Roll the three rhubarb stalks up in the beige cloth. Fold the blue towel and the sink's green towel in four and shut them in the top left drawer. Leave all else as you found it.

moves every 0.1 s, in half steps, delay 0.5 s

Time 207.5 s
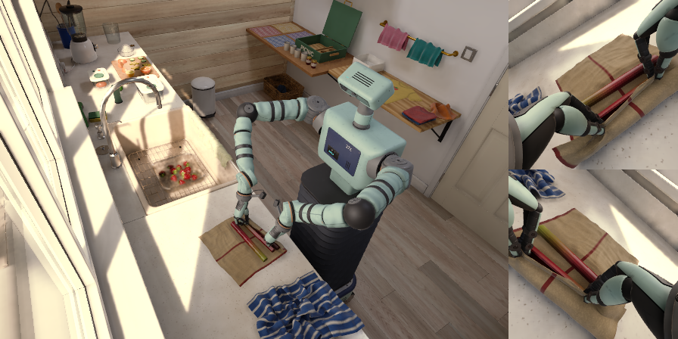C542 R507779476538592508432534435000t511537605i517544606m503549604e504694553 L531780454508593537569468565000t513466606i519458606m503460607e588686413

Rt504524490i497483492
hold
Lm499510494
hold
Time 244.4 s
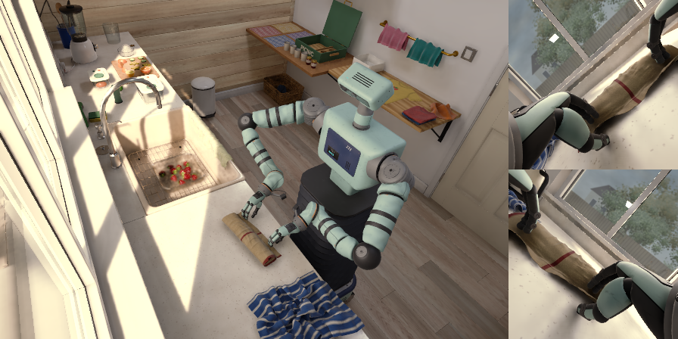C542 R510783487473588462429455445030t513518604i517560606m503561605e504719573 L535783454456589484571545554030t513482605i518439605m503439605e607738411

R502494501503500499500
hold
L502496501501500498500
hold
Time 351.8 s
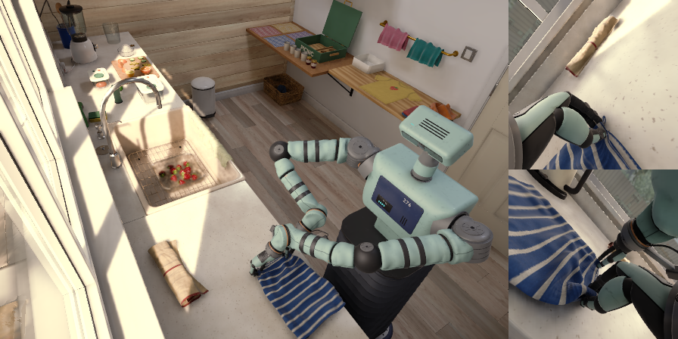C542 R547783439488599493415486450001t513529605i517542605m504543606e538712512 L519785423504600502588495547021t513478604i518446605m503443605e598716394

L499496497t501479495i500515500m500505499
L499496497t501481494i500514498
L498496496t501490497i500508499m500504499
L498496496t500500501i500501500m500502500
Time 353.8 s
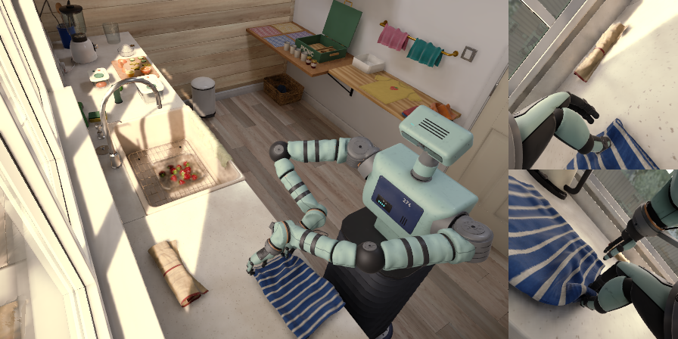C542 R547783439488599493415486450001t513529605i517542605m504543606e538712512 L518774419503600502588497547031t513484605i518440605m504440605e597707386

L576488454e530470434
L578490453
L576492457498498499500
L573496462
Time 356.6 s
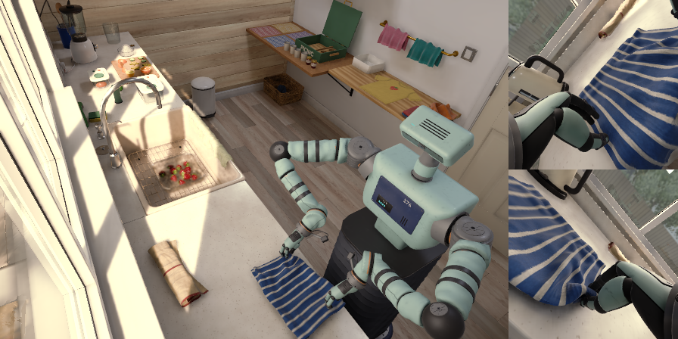C542 R547783439488599493415486450001t513529605i517542605m504543606e538712512 L583777389500600500586501550026t513480604i518441605m504441605e625698339

L435504441e508494495
L443504450e500496500
L456506465e496504502
L474512478
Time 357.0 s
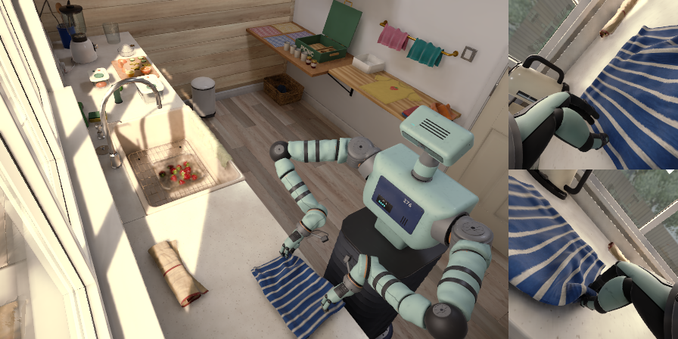C542 R547783439487599493415486450001t513529605i517542605m504543606e538712512 L576778384500600500586500550026t513480604i518441605m504441605e627698337

L485516486
L489520491
L491520492
L491514492
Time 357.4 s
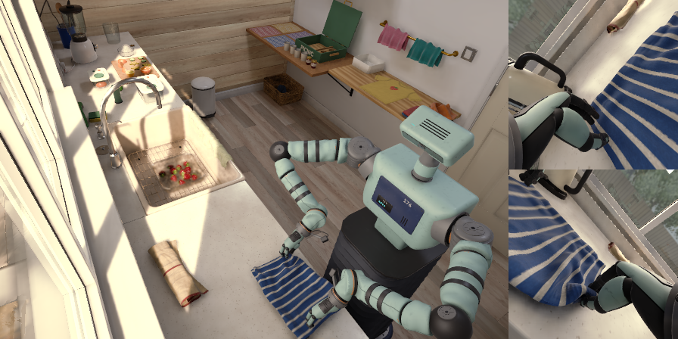C542 R547784439488599493415486450001t513529605i517542605m504543606e538712512 L563780373500600500587500550026t513480604i518441605m504441605e627697337

L488508488
L485502486
L481500484m500499500
L477500480
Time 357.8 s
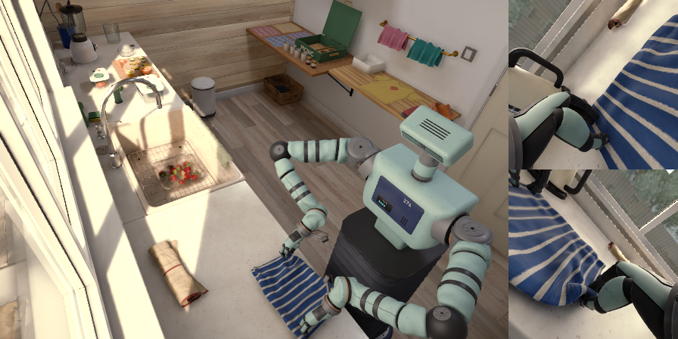C542 R547783439487599493415486450001t513529605i517542605m504543606e538712512 L560784370500600500587500550026t513480604i518441605m504441605e626701338

L476500477
L475500479m500499501
L475500479
L479500481e491500507
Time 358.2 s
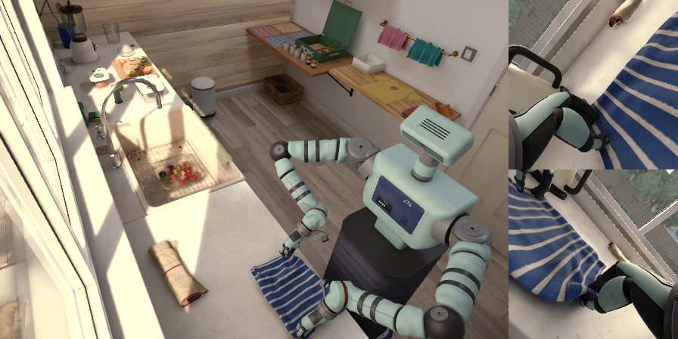C542 R547783439487599493415486450001t513529605i517542605m504543606e538712512 L556785367500600500587500550027t513481604i518441605m504442605e626702338

L484500484e491498507
L488500488
L495492492m500498500
L503476499t499498500
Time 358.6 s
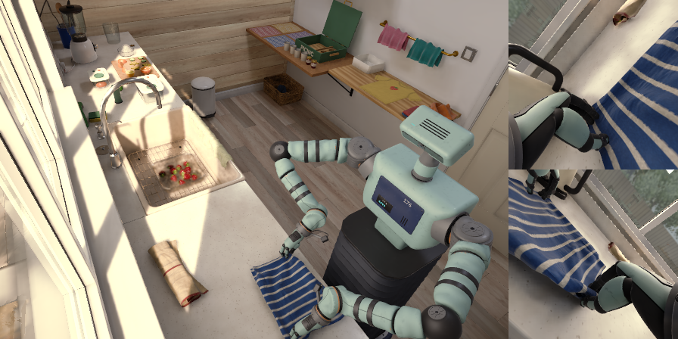C542 R547783439487599493415486450001t513529605i517542605m504543606e538712512 L550785362500600500587500550027t513481604i518441605m504441605e624702339

L510460503m500499500
L514450508m500501500
L521454515t500501500m500501500
L535470523t500501500
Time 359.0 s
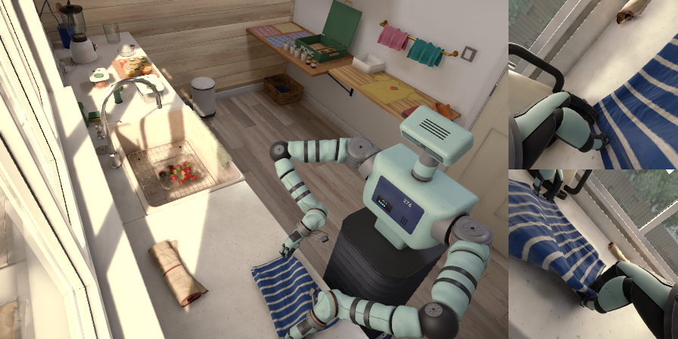C542 R547783439488599493415486450001t513529605i517542605m504543606e538712512 L547785360500600500586500550028t513481604i518441605m504441605e623701340

L551480535
L568486549e515482490
L582490558e510484494
L588492563e508490495
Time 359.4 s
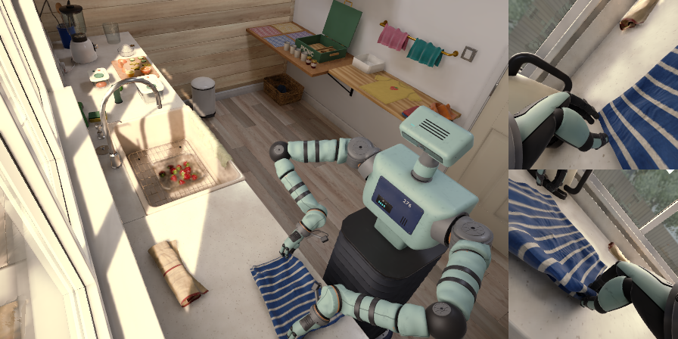C542 R547783439488599493415486450001t513529605i517542605m504543606e538712512 L550776361499600500586501550026t512480604i518441605m504441605e626695338

L583492560
L573494554
L552496538
L527496518
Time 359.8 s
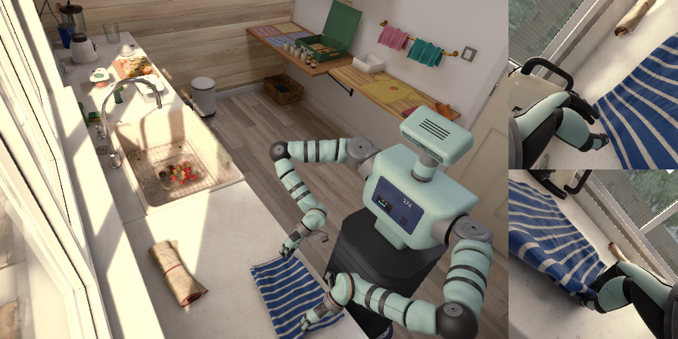C542 R547783439488599493415486450001t513529605i517542605m504543606e538712512 L564773371499600499587501550027t512481604i518441605m504441605e629692336

hold
hold
L514516499t500499500i500501500m500501500
L529532498t501495499i500502499m500502499
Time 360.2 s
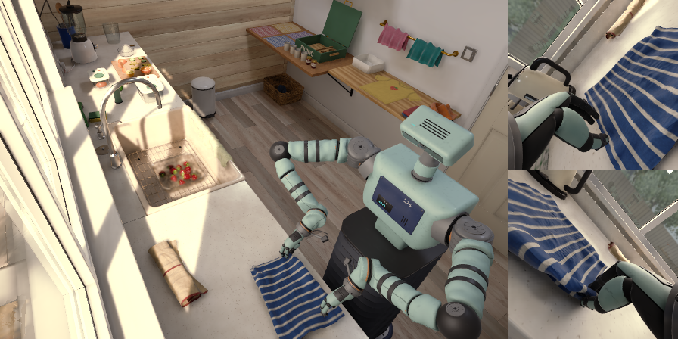C542 R547783439487599493415486450001t513529605i517542605m504543606e538712512 L579772382499600499587501550027t512481604i518441605m504441605e629692336

L533536496t500499500i500501500m500501500
L527536497
L517530498e500522500
L509522501t500501500
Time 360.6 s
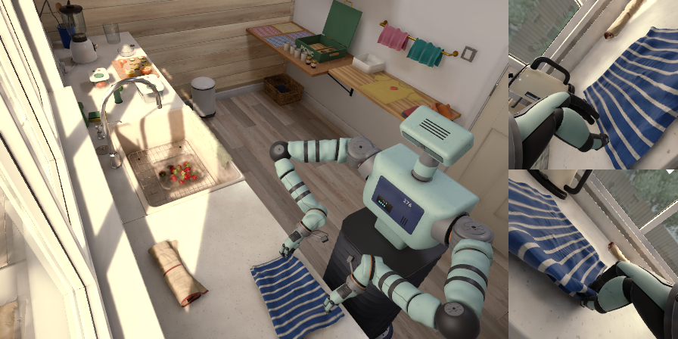C542 R547783439488599493415486450001t513529605i517542605m504543606e538712512 L581773383500600500586501550027t512481604i518441605m504441605e629693336

L503516502
L501514503
L502512501
L503508499
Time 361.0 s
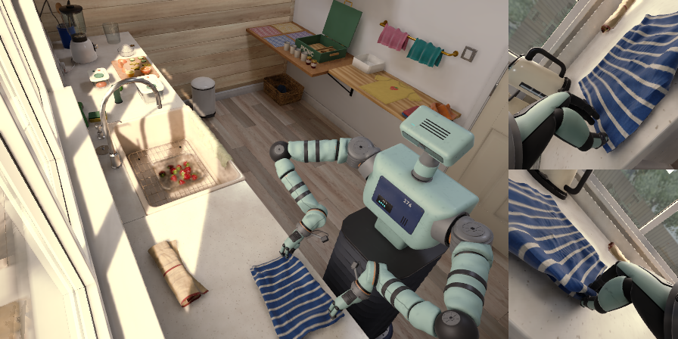C542 R547783439487599493415486450001t513529605i517542605m504543606e538712512 L587782382500600500586501550025t513479604i518442605m504442605e631700335

hold
L502502501
hold
hold
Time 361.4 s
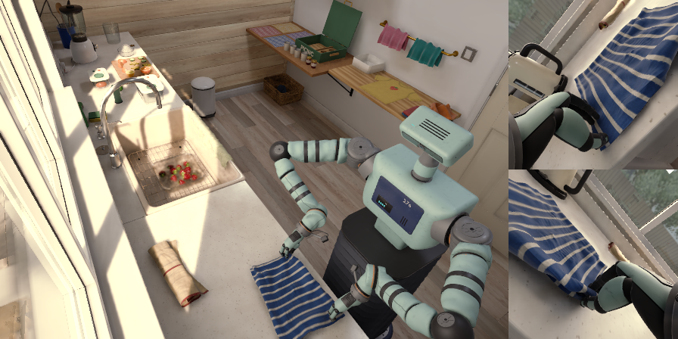C542 R547783439488599493415486450001t513529605i517542605m504543606e538712512 L587785382500600500586501550025t512480604i518442605m504442605e630703335

Lt500498500i500502500m500503500
Lt500496500i500504500m500505500
Li500504500
Lt500496500i500504500m500505500
Lt500496500i500504500m500505500
Li500504500m500505500
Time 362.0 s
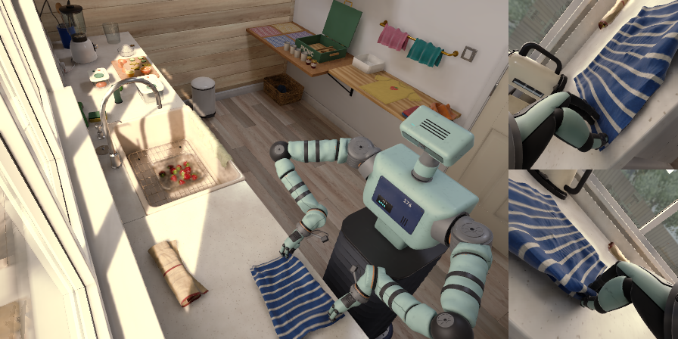C542 R547783439487599493415486450001t513529605i517542605m504543606e538712512 L587786382500600500587501550024t512480604i518442605m504442605e630703335

L503502499t501496500i500505500m500505500
Lt501496500i500505500m500505500
Li500505500m500505500
Lt500496500i500505500m500505500
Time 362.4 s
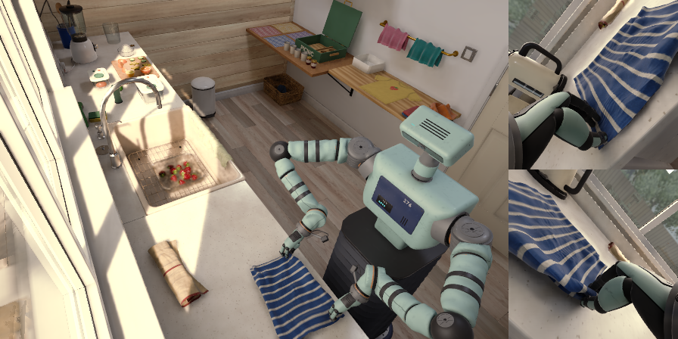C542 R547783439487599493415486450001t513529605i517542605m504543606e538712512 L587786382500600500587501550016t512476604i518447605m504448605e630703335

Lt500496500i500505500m500505500
Lt500496500i500505500m500505500
Lt500495500i500505499m500505500
Lt500495500i500505499
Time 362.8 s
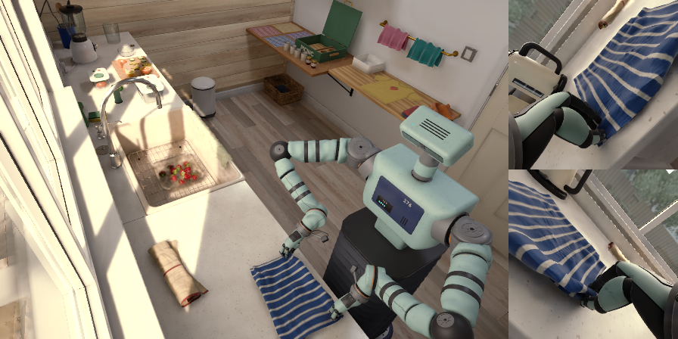C542 R547783439487599493415486450001t513529605i517542605m504543606e538712512 L587786382500600500587501550007t513473604i518452605m504454605e630703335

Lt501496499i500503499m500502499
Lt501487496i499509497m500505498
Lt502479492i498514494m501508496
Lt503477491i498515493m501509496
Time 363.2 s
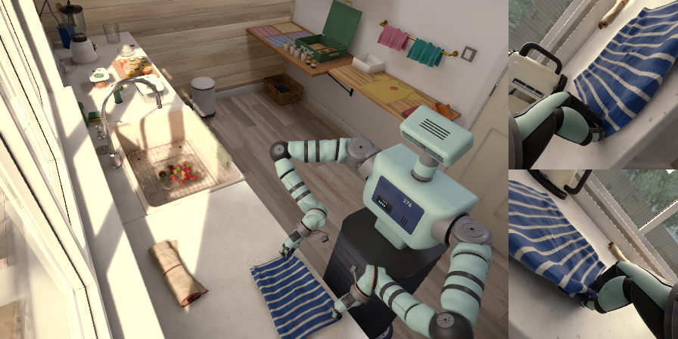C542 R547783439487599493415486450001t513529605i517542605m504543606e538712512 L587785382499600499587501550000t512471605i518457606m504459606e630703335

hold
hold
L502494501t502477490m498508495
L500484500
L498476499
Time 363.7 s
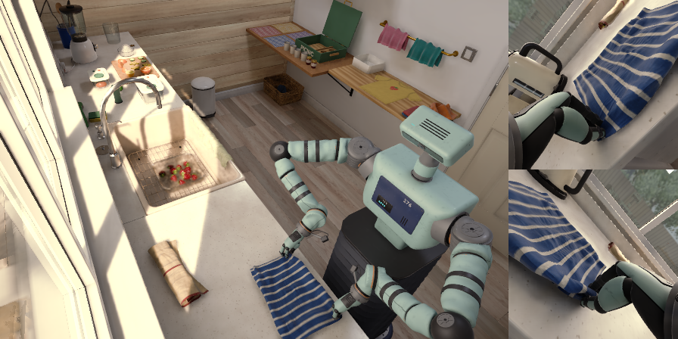C542 R547783439487599493415486450001t513529605i517542605m504543606e538712512 L587785382500600499587501550000t512470605i517459605m505459606e630703335

L497470498
L491468495499500502500
L483468493498500503500
L478468490497500505500e499474502
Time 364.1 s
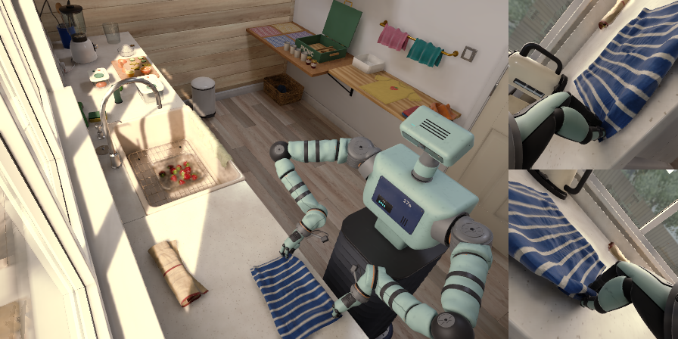C542 R547783439488599493415486450001t513529605i517542605m504543606e538712512 L586784382500600500587501550000t513470605i517459605m507459606e631702335

L472468488495500509500e496474502
L474472489495500509500
L478478490496500507500
L487486495
